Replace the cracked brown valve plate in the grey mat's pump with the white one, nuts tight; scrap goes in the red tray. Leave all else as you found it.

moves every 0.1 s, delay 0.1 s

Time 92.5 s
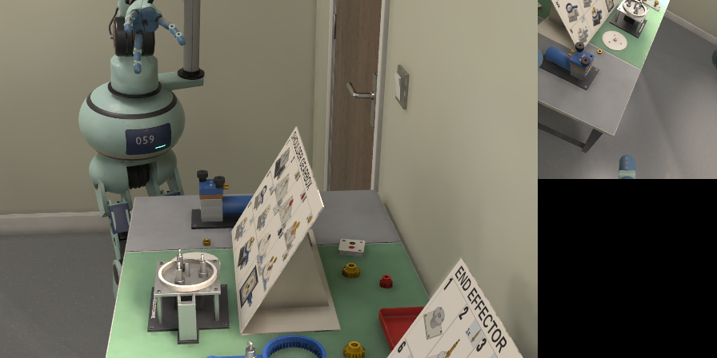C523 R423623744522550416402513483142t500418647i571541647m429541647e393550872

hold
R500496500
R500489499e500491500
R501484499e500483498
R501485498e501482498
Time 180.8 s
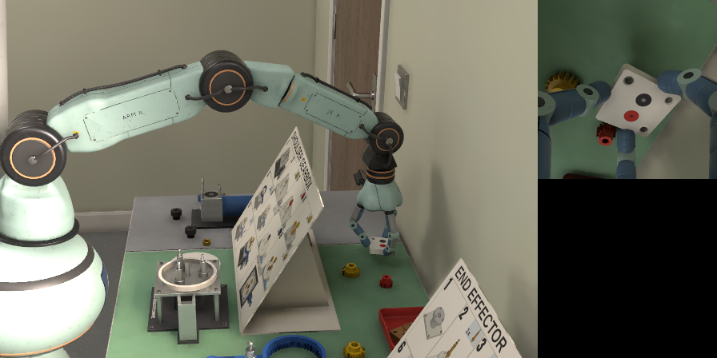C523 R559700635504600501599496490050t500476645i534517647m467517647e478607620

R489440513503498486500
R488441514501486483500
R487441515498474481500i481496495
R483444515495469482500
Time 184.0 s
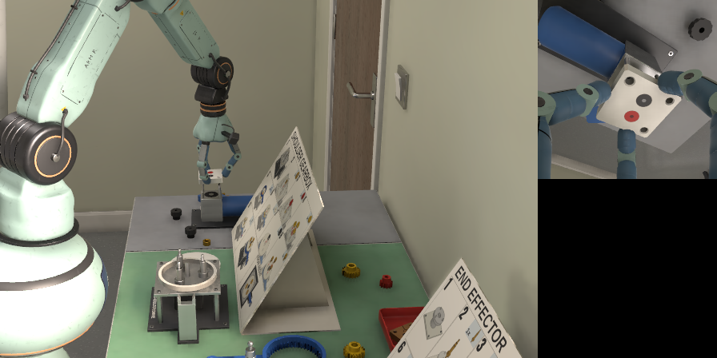C523 R467686690499600500400499492050t500476645i533518647m467518647e430560642

R501504501
R500505500
R499505500
R500505500
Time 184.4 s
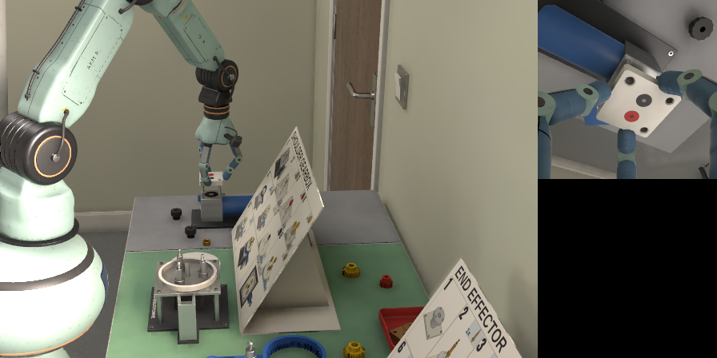C523 R468688690496600499400496491050t500476645i533518647m467518647e432562644

R500505500
R500505500
R500505499
R500505500
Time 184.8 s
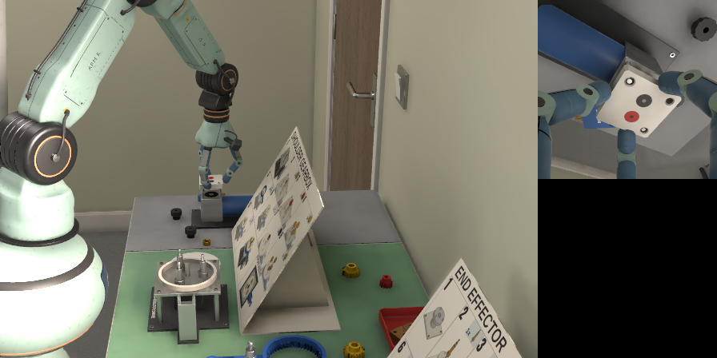C523 R468690690496600499400496491050t500476645i533518647m467518647e432563645

R500505500
R500506500
R500505499
R500505499
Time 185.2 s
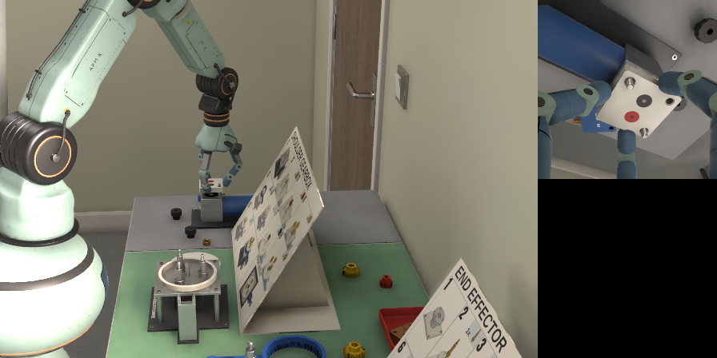C523 R468692690496600499400496491050t500476645i533518647m467518647e433564646

R500505500
R500505500
R500505500
R500505500
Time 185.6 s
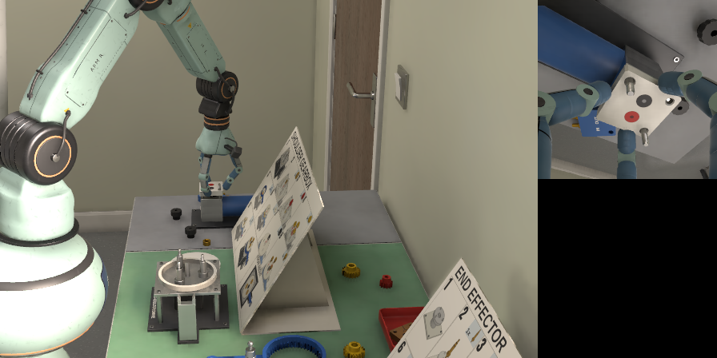C523 R468694690496600499400496491050t500476645i533518647m467518647e434565646

R500505500
R500504499
hold
hold
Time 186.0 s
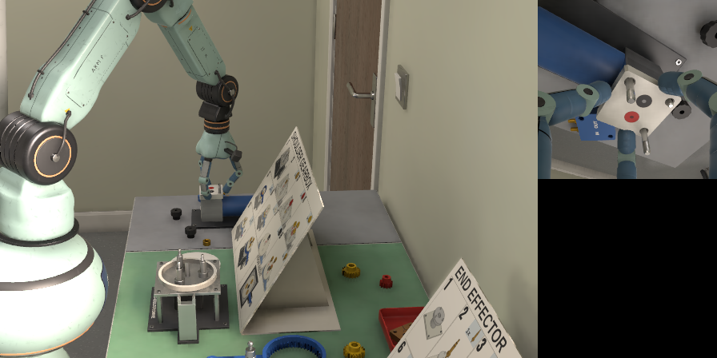C523 R468696690496600499400496492050t500476645i533518647m467518647e435566647

R500500500
hold
Rt500501500i490498498m510498498
Rt500500499i499500500m500500501
Rt500498500i502501500m498501500
Rt500496500i503502500m497502500
Rt500484501i508505500m492505499
Rt500484501i507505499m493506499
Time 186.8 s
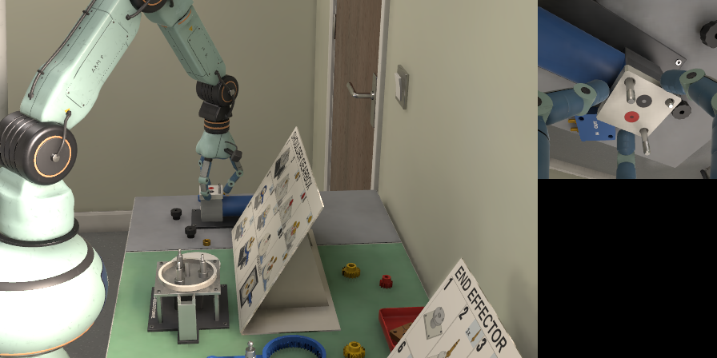C523 R468696690496600499400496491057t500473645i536520647m463520647e435566647

Rt500488501i503502500m497503500
Ri497499500m503499500
hold
R500499500t500499500m504498500
